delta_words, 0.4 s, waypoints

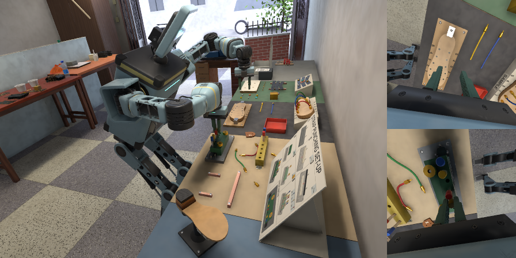R 50 564 1013, 1 100 0, -93 1 36, 12. L 257 490 1374, 1 100 0, 97 0 -24, 43. Base. Camera 1443, -6 47 88, 99 12 0

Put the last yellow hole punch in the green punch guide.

R down 1 open 13 L right 0 tipaway 0
